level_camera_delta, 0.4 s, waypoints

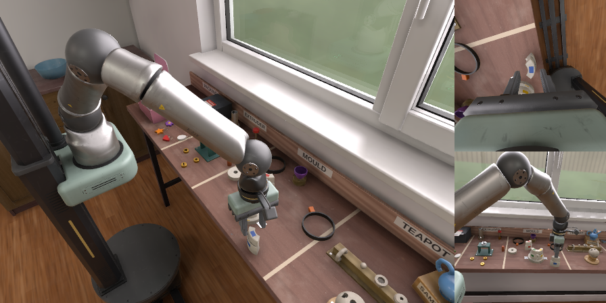R 35 603 431, 1 100 -3, -91 -1 -40, 42. Base. Camera 689, -3 63 77, 100 5 0

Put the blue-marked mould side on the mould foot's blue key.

R500535497503506501500 B500500500
